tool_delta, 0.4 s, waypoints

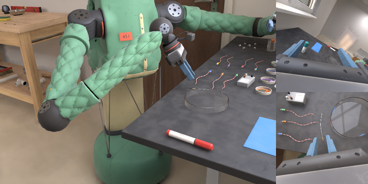R 185 389 976, 53 84 -14, -25 0 -97, 27. L 510 233 936, -37 7 -92, -90 -27 34, 110. Camera 1246, -2 42 91, 100 5 0

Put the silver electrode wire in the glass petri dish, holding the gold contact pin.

R484499542500500499493 L500500500500500500500
